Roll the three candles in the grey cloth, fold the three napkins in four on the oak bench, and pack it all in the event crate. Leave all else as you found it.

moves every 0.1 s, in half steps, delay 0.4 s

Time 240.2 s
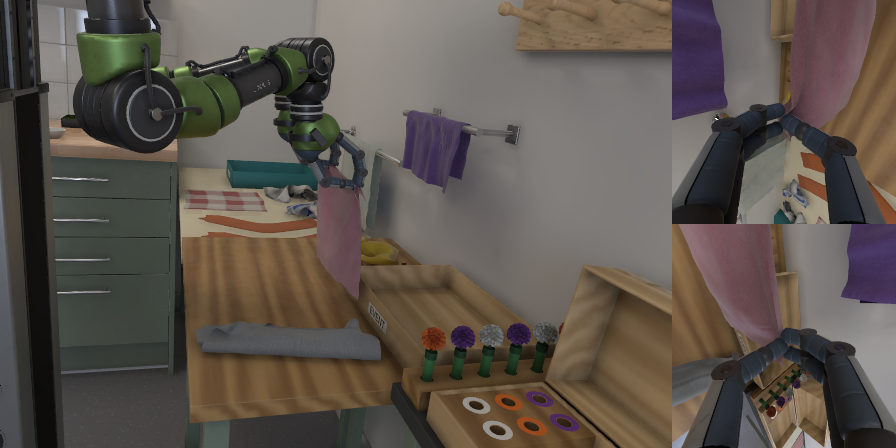C516 R514549493569570516569429516000t500495642i512506644m488506645e436518421 L502549542569571515431571484000t500505643i512492646m488493645e394518519

hold
hold
hold
hold
hold
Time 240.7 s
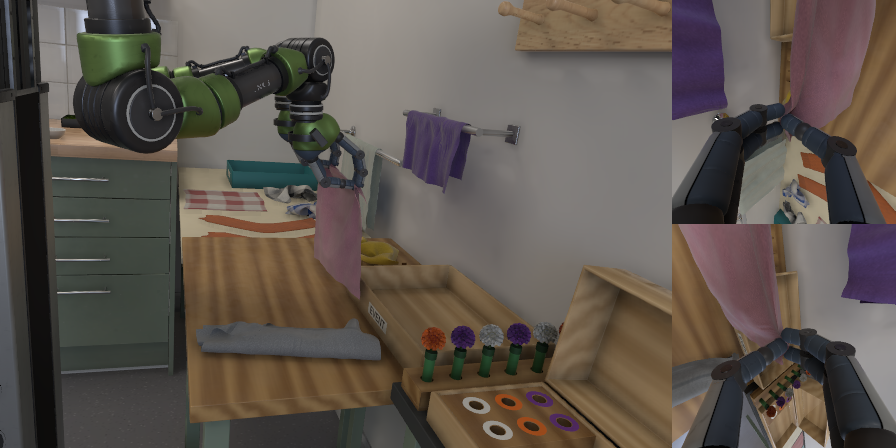C516 R514549493569570516569429516000t500495642i512506644m488506645e436518421 L503549542569571515431571484000t500505643i512492646m488493645e394518519

hold
hold
R495502497 L495502497
R492508498501500503500 L492508498499500502500
R486514497499502506500 L486514497500500504500
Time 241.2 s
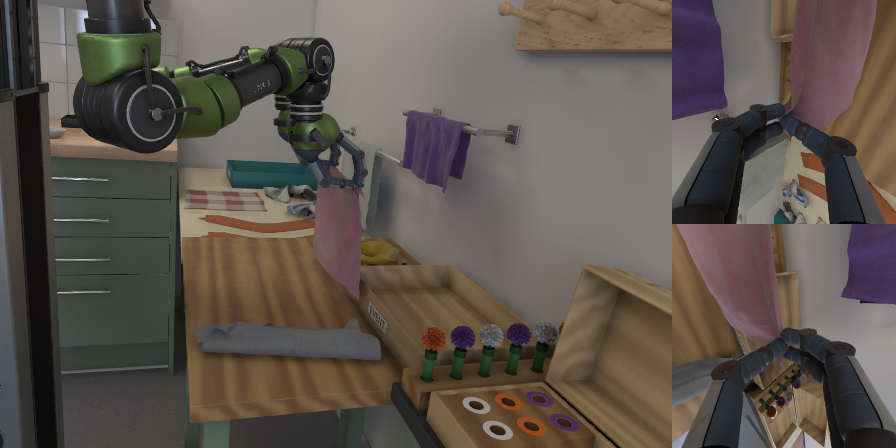C516 R514550493569570516569429516000t500495642i512506644m488506645e436518421 L503549542569571515431571484000t500505643i512492646m488493645e394518519

R480518494498502508500 L481518497499500506500
R476524494497502510500 L474524493498500508500
R471528491497500510500 L471528491497500510500
R466530491499500511500 L466530491499500511500
R463532489499500511500 L462532491499500511500
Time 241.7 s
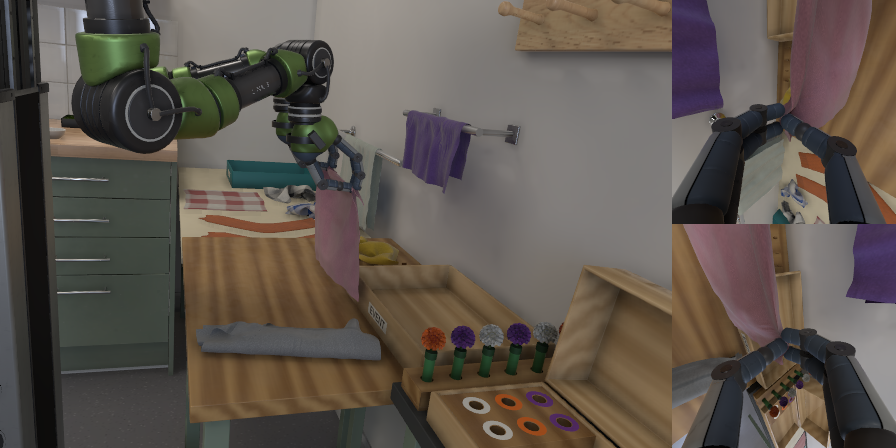C516 R513551493568572516570431516000t500495642i512506644m488506645e436518420 L501551542568572515430570484000t500505643i512492646m488493645e393518518

R460532490498500512500 L460532490498500512500
R458532489496500512500 L457532488496500512500
R456532490496500512500 L456532490496500512500
R456532490498500512500 L456532490498500512500
R456534490498500512500 L456532490498500512500
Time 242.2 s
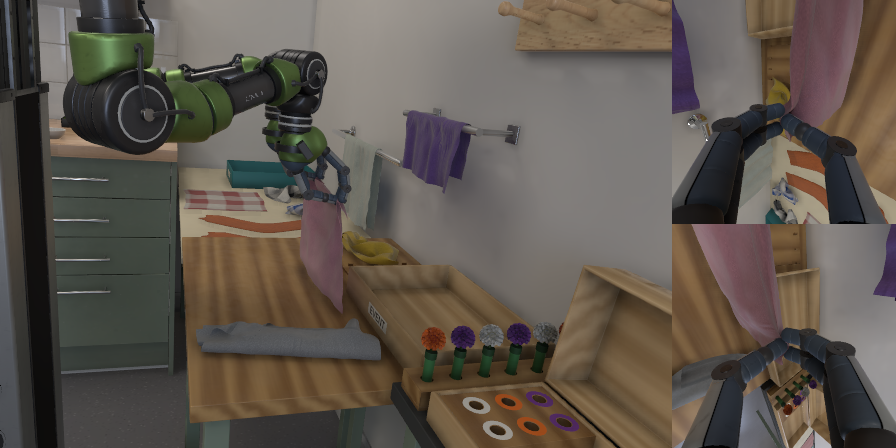C516 R506558491562577514575436516000t500495642i512506644m488506645e434519419 L494558540562577514425564483000t500505643i512492646m488493645e390517518

R457534488498500512500 L457534488498500512500
R457534488498500512500 L457534488498500512500
R458534489498500512500 L458536489498500512500t500489494
R458536489497500514500 L457534491497500514500
R460536490497500514500 L459534492495500513500
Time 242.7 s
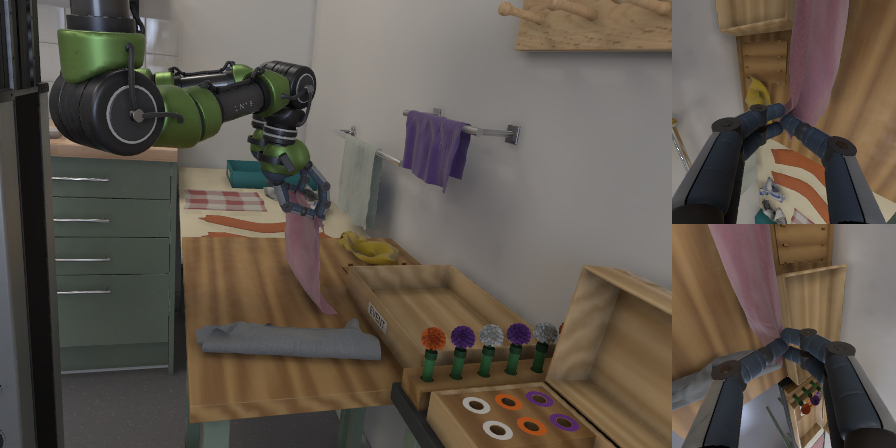C516 R496565489555583512581444518000t500495642i512506645m488506645e432519415 L485565538555583512419556482000t500505643i512492646m488493645e385516517

R460536490497500514500 L460536490495500513500
R460536490498500512500 L460536490497500514500
R460536490498500512500 L460536490498500512500
R460534490498500512500 L460534490498500512500
R460534490498500512500 L462534491498500512500
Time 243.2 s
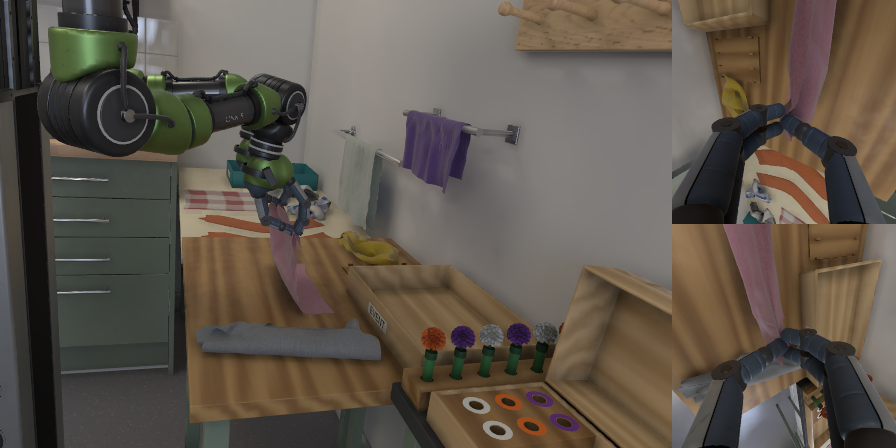C516 R487574487546588510586453519000t500495642i512506645m488506645e430519413 L476573536546588510414547480000t500505643i512492646m488493645e381515516

R462534491498500512500 L462534491498500512500
R462534491496500512500 L462534491497500510500
R464532492497500510500m500492496 L462532491497500510500
R462530491497498510500 L462532491497500510500
R464530492499498511500 L464530492499500511500
